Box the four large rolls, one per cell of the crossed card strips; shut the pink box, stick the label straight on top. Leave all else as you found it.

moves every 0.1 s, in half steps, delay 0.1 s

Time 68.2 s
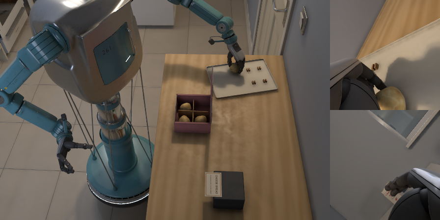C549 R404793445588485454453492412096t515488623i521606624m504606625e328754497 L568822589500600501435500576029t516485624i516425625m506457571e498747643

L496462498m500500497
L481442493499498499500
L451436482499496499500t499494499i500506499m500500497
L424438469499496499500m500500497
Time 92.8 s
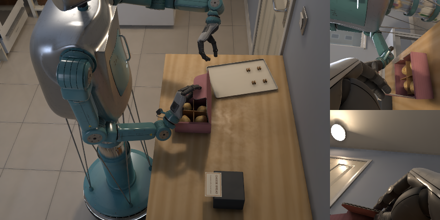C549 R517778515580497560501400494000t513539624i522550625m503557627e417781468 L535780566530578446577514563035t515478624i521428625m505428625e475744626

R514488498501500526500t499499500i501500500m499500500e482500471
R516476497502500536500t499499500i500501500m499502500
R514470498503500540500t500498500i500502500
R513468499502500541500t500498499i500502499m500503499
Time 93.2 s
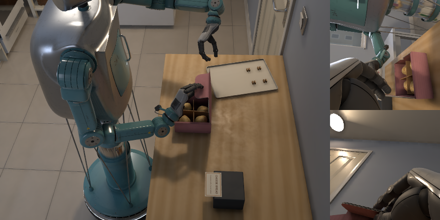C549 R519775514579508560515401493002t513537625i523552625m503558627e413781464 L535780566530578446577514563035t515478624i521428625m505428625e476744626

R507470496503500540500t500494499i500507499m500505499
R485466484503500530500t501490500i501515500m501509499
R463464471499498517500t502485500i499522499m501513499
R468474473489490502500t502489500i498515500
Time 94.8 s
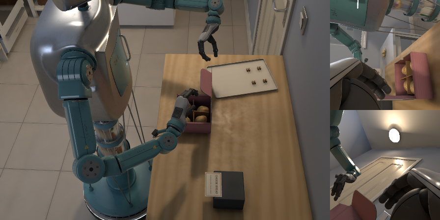C549 R512768488554546570505415552036t515521624i521573625m504572625e426755409 L535780566530578446577514563035t515478624i521428625m505428625e475744626

R519524459473478484500
R519524464473478484500
R520522469471478483500
R520520471471478483500
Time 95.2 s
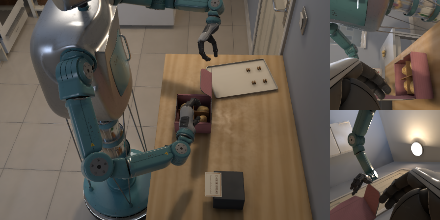C549 R516774479549553569485427567036t515521624i521573625m504572625e434749406 L535780566530578446577514563035t515478624i521428625m505428625e475744626

R520520477470478484500 L500502497
R519520483471478486500 L498508486499500499500
R519518488471478486500 L496516471499500496500
R519518491470478484500 L494520463500500494500
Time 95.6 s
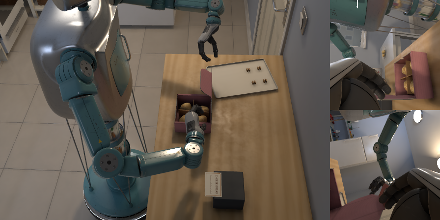C549 R520778474545562565466445576036t515521624i521573625m504572625e443746407 L535780565531578445577514563035t515478624i521428625m505428625e475744625

R519516494471478483500 L492520461500500494500
R518516500473478484500 L494518466499502496500
R520516504471478486500 L496514471499502496500
R521514508471478486500 L498510483
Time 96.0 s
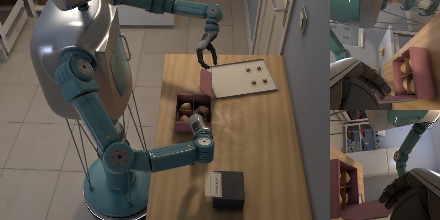C549 R524783473543570557446469578036t515521624i521573625m504572625e454742411 L534785556533576445578511562035t515478624i521428625m505428625e475748622

R518512511473480484500
R513510518479486489500
R510506523486490494500
R505502517
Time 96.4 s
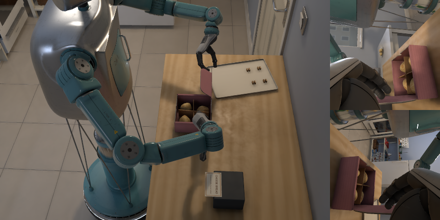C549 R527785475543575551434487574036t515521624i521573625m504572625e459741414 L534786555534576445578510562035t515478624i521428625m505428625e475749622

hold
R499500501500500500500
hold
hold
hold
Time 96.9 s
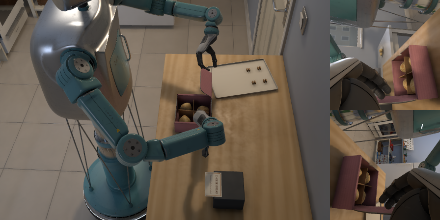C549 R528785477542576549433490573036t515521624i521573625m504572625e461740415 L534786555534576445578510562035t515478624i521428625m505428625e475749622

Re505478490
Re511460485
Re514456485
Re513458488
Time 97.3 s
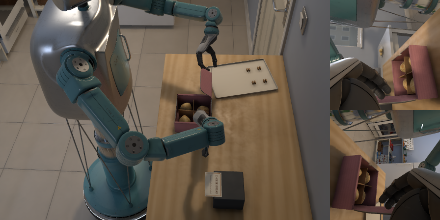C549 R528785477542576549433490573036t515521624i521573625m504572625e462736414 L534785555534576445578510562035t515478624i521428625m505428625e475748622

Re513460491
Re514460495
Re517460498
Re516460499
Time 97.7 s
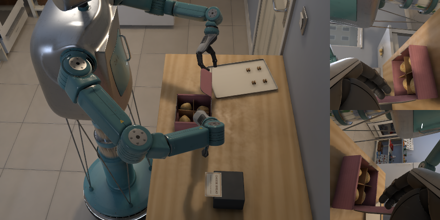C549 R528785477542576550433490573036t515521624i521573625m504572625e465728412 L534785555534576445578510562035t515478624i521428625m505428625e475748622

Re514462501
R500500500e517462504
Re515462505
Re518462508
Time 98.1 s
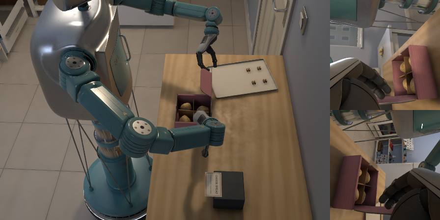C549 R528786477542576549433490573036t515521624i521573625m504572625e468720412 L534786555534576445578510562035t515478624i521428625m505428625e475749622

R500500503e518464511 L500500497
R503506519e522480518 L501506480
R506514543500500503500 L501512456500500503500
R508520560 L498518440501500504500e515506468
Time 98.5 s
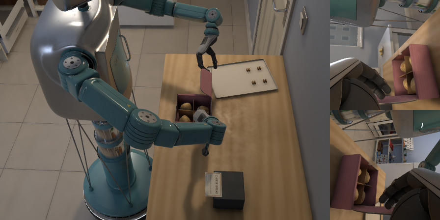C549 R528787481542576549433489573036t515521624i521573625m504572625e473714416 L534787550533576445578511562035t515478624i521428625m505428625e476750619

R506520567500500503500 L495520435
R501514552501510501500 L495516446500488500500
R497510532501524501500 L492510464499476499500
R493504517500534500500 L490504482497468500500
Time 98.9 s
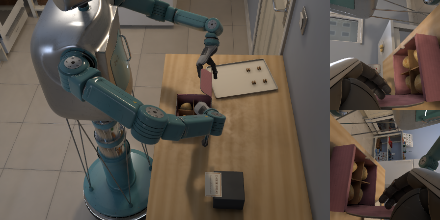C549 R529790491543577548437488576036t515521624i521573625m504572625e477716421 L533790540536577447574511566035t515478624i521428625m505428625e477751615

R492500512501538499500 L491500490497464500500
R493500507501538499500 L492500494500462500500
R493500507501538499500t500500501 L492500494500460500500m499500500
R491500508503540500500t501501501 L491502492497460500500
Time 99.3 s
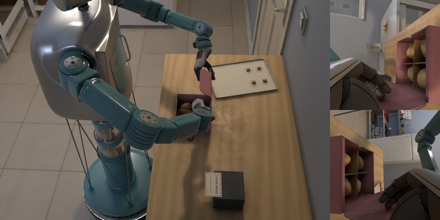C549 R528790493556576533462488592037t514520624i521573625m505572625e471715414 L532790538550577460551512585036t515479624i521428625m505428625e468755622

R490500509503540500500m499500500 L491502492497462500500t500499500
R491500511500538500500t501503500 L489500491497462500500m499499501
R492500512500538500500t502504500 L489500491497460500500
R492500512501540499500 L488500489499460501500t501498500
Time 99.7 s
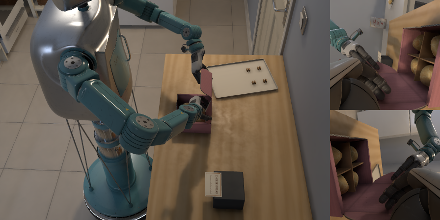C549 R527790494562576519486487598038t514519625i521573625m504572625e469716412 L530790537558576472529513595036t514480625i521428625m504429625e463757624

R492500512501540499500t502505499 L489500488500460500500
R492500515501540499500 L490500485499460499500
R495500518501540499500m500501500 L490500482497460500500t502497500m500498501
R496500522501538499500 L490500480499460501500
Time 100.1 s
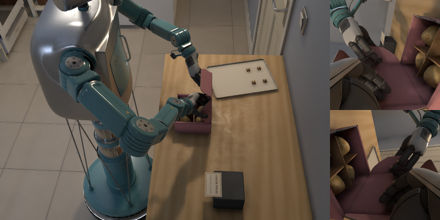C549 R525790496565576501515486598034t515522624i521573625m504571625e469720413 L528790535564576488502514599036t514480625i521428625m504429625e456764621

R496500525501536499500m500502501 L491502478500462500500
R496500525501530499500m500502501 L493502480500468500500t501497499
R496500522501522499500t502501500 L493502483500476500500m500498500
R498500515500514500500 L495502488501486501500
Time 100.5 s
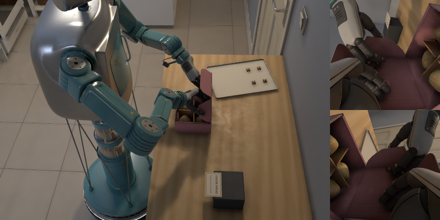C549 R524790500564576486538485591035t515522624i521573625m504572625e472727418 L526790532565576503478516596036t515479624i521428625m504428626e448773609

hold
Rt502502500
Lt502497500
hold
R500500503500498500500t501501500i500495500m500496500 Lt501499500i500505500m500504500
R500500503500496500500t501500500m500495500 L499502499501504501500t501500500
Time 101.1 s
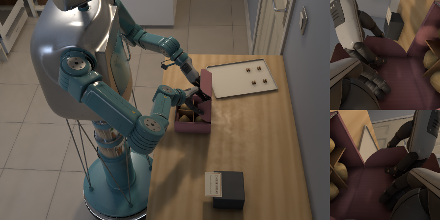C549 R524790501563576483542485590036t515521624i521572625m504572626e473728421 L526790531565576506474515595036t514479624i521429625m504428625e446775604

R500500503500492500500i500495500m500495500 L499502499503506500500i500505500m500505500
R499500501497490500500i500495500m500495500 L497502500503508500500i500505500m500505500
R499500501496490501500t501501500i500495500m500495500 L496502498504510502500i500505500m500505500
R497500503496488501500i500494500m500494500 L496502498504512502500i500505500m500505500
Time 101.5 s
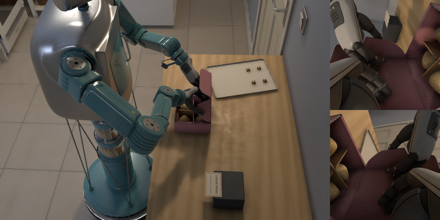C549 R523790501564576486537487592032t515519624i521566626m504566626e473727420 L526790531565576504478514597032t514481624i521435625m504434625e447775606

R497500503497488500500i500494500m500494500 L497502500504514502500i500505500m500505500
R496500501496486501500i500494500m500494500 L497500500504514502500t501498500i500505500m500505500
R496500501496486501500i500494500m500494500 L496500501504514502500i500506500m500505500
R496500501497488503500i500494500m500494500 L496500498503514500500i500506500m500505500
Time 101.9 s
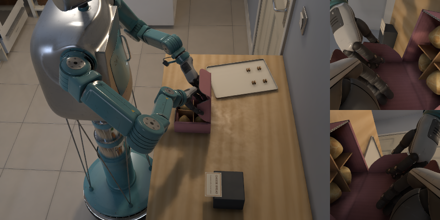C549 R523791502564576490528490595025t515518625i521559626m504559626e473725419 L525791531565576500488510599026t514482625i521441626m504440625e450772609

R497502503497490503500i500494500m500494500 L496502498503512500500i500506500m500505500
R499500501497492500500t500504500i500495500m500497500 L497500500503510500500i500506500m500505500
R499500501497492500500t501513498i500495497m500498498 L499500499503508500500m500505500
R499500501499494501500t502523495i499490495m500496497 L499500499503506500500t501492499i500503498m500501499
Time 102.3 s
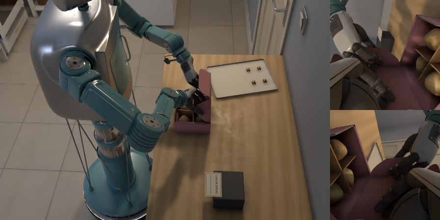C549 R522791502565576492521492597020t515518625i521552626m504553626e473723418 L524791531565576496496508600021t514483625i521447626m504446625e453770613

R496502501499496499500t503531491i499487492m500494495 L496502498500504497500t502482497i500508496m500502498
R489506502499498490500t502525492i499491495m500495497 L489506499499502490500t503472493i499512493m500505496
R483510505500500482500t502519494i499491496m501494498 L482510500498500483500t503472492i499512494m500506497
R480510504500500479500i499489496e485536498 L479510500498500480500t502477493i499509496m501507498
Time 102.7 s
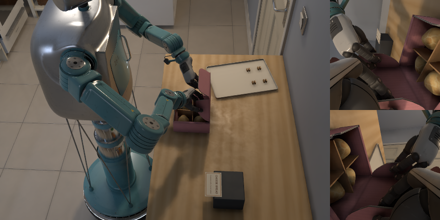C549 R520792502569572493518492598000t516533622i521546622m504547622e471726418 L523792531569572495499508600000t515469623i520456622m504451622e450770614

R481510503498500480500t502518494i499488495m500495499e484534501 L482510500497500479500i499511496
R484514503498500480500t501522493i496488495m500495499e484536501 L484512501498500480500i499514494m500504499
R486514502500500482500t502522492e483536502 L486514499498500483500t502478493i498516493m500505499
R486514502498500483500t503523492i499487494m501495498 L487516501498500483500t502477492
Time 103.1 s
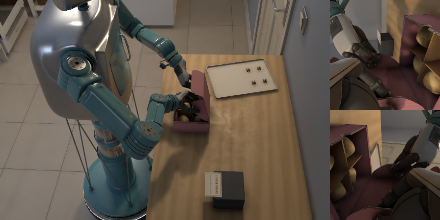C549 R517793503578563493517491598000t515532623i520544623m504546623e469731418 L520793531578563494500509600000t515469623i521456623m504455622e444772615

R490516501498500483500 L489516499498500483500i498515492
R489516502498500483500 L489516499500500482500t503475491i498513493
R489516499500500482500 L489516499498500483500
R489518499500500482500 L490516501498500483500
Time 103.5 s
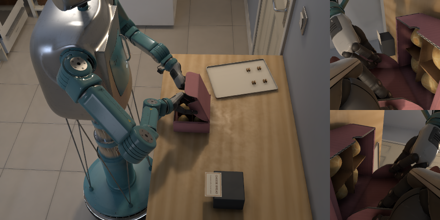C549 R515795503585552492516490598000t515532623i520544623m506545623e466737418 L517795531585552494501510599000t515470624i521457623m505456622e436774615

R490518498498500483500 L490518501498500483500
R492518500498500483500 L490518501498500483500
R492518500499500484500 L489518502498500483500
R490518498499500484500 L490518504498500483500
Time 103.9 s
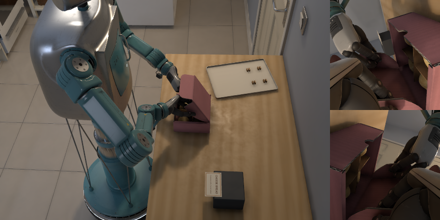C549 R513798503591541492514489598000t515532623i520544623m506545623e462743419 L515798532591541493503512599000t515470624i521457623m505456623e428775614

R490518498498500483500 L491518502498500483500
R492518497498500483500 L491518502499500484500
R492518497499500484500 L493518504499500484500
R493518495499500484500 L494518505499500484500
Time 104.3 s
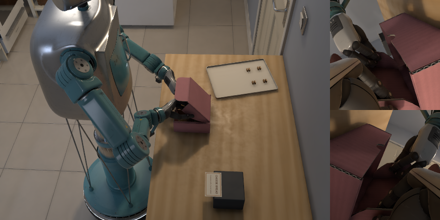C549 R511801502595530492512488599000t515532623i520544623m506545623e460748421 L514801532595530492504512599000t515469624i521458623m505456623e420776611

R495518497499500484500t504523492m499494497 L496518504499500484500
R495518497499500484500 L494518502499500484500
R495516497499500487500 L496514504499500487500
L497510503
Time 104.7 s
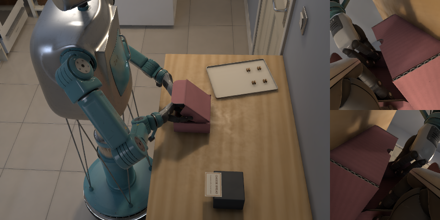C549 R510803502598519492510488599000t514532624i520543623m503546623e457752423 L512803533598519492506512599000t514469624i521458623m505455623e415777607

R499504499 Lt505476491m500505497
L500502500500500500500
Rt506523491
hold
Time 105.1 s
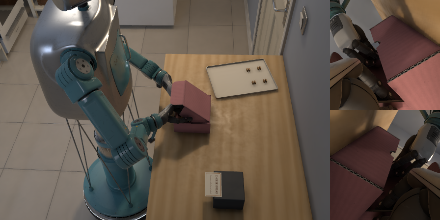C549 R509804502598517492510488599000t514532624i520543623m503546623e457753423 L512804533598517492506512599000t514469624i521458623m503455623e414777606

Rt505520493i499490495m502495497
R500502497t502509498i500496498m501498499
R500502494t500499500i500501500m499500500
R500502494m499501500
R499502493t500498500i500501500m499501500
